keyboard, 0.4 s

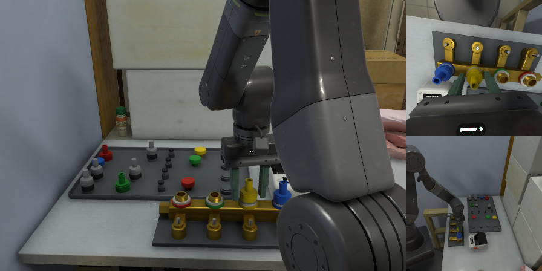R 89 404 647, 0 100 -1, -99 0 -16, 47. Base. Camera 1228, 0 39 92, 100 1 0

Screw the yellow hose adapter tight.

> x40
